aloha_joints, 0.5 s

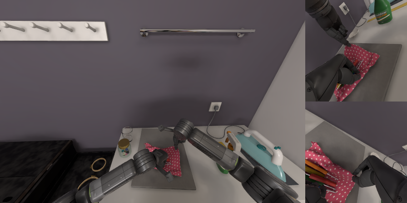R joints 59 26 -57 97 35 -96 63, 525 -117 305, -14 3 -99, 97 -19 -14, 0, tips 13 39 124, 17 52 126, 6 45 63, -10 43 56, -22 42 51. L joints 39 18 -57 110 21 -76 32, 437 -35 254, 8 -5 -99, -83 55 -10, 0, tips 15 -39 125, 17 -53 126, 6 -44 74, -10 -40 66, -21 -39 60. Torso joints 326. Base. Camera 94 3 820, 89 4 -45, 4 -100 0
[0.688, 0.306, -1.000, 1.916, 0.373, -1.328, 0.563, 0.00, 0.015, -0.039, 0.125, 0.017, -0.053, 0.126, 0.006, -0.044, 0.074, -0.010, -0.040, 0.066, -0.021, -0.039, 0.060, 1.024, 0.458, -0.995, 1.693, 0.612, -1.678, 1.092, 0.00, 0.013, 0.039, 0.124, 0.017, 0.052, 0.126, 0.006, 0.045, 0.063, -0.010, 0.043, 0.056, -0.022, 0.042, 0.051, 0.326, 0.000, 0.000, 0.000]

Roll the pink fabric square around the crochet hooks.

[0.725, 0.286, -0.993, 1.953, 0.446, -1.471, 0.571, 0.00, 0.016, -0.059, 0.119, 0.020, -0.034, 0.119, 0.006, -0.044, 0.072, -0.010, -0.040, 0.063, -0.021, -0.039, 0.057, 1.025, 0.458, -0.995, 1.693, 0.612, -1.678, 1.092, 0.00, 0.016, 0.054, 0.119, 0.020, 0.037, 0.120, 0.006, 0.045, 0.063, -0.010, 0.043, 0.056, -0.021, 0.041, 0.051, 0.326, 0.000, 0.000, 0.000]
